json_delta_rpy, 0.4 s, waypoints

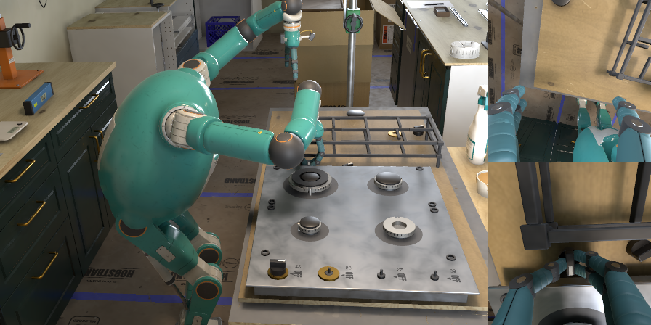R 439 -163 54, -1 1 -100, 99 -16 -1, 5, tips 0 -11 143, 12 12 146, -12 11 146. L 446 242 231, 0 1 -100, 0 -100 -1, 126, tips 0 75 145, 12 -74 147, -12 -74 147. Base. Camera 182 -1734 868, 3 89 -45, 100 -6 -5

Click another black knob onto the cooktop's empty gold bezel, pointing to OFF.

{"right": {"position": {"x": -0.5, "y": -39.4, "z": 58.5}, "rotation": {"roll": 0.0, "pitch": -0.1, "yaw": 5.8}, "grip": 0.00, "thumb": {"thumb_x": 0.0, "thumb_y": 31.8, "thumb_z": -22.0}, "index": {"index_x": 0.0, "index_y": -28.6, "index_z": -16.0}, "middle": {"middle_x": 0.0, "middle_y": -28.1, "middle_z": -16.0}}, "left": {"position": {"x": 0.1, "y": 0.0, "z": 0.0}}, "base": {"forward": 0.1, "left": 0.0, "turn_left": 0.0}}
